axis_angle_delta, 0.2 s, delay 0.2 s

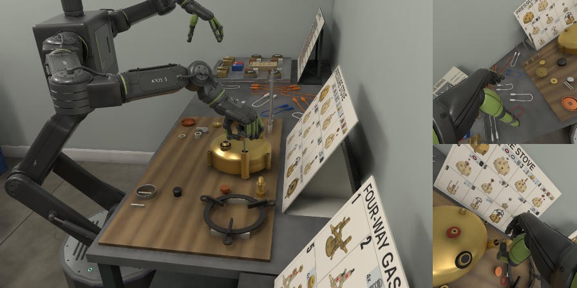R 552 -398 133, 6 -1 -100, 98 -20 7, 11, tips 18 28 107, 17 66 108, 6 43 73, -10 41 64, -22 40 58. L 442 137 302, 0 0 -100, -98 20 0, 96, tips 15 12 123, 21 -106 124, 4 -106 125, -13 -107 122, -28 -104 102. Base. Camera 492 -1297 601, -2 89 -46, 100 -1 -5

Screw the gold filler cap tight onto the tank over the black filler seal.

right position: -2.2 6.7 4.8; rotation: -0.02 0.02 1.00 15.5; gripper: 1.1; thumb: 0.0 0.0 0.0; index: 0.0 0.0 0.0; middle: 0.0 0.1 0.1; ring: 0.0 -0.1 0.2; little: 0.1 0.0 0.1
left position: 0.0 0.0 0.0
base: 0.0 0.0 0.0
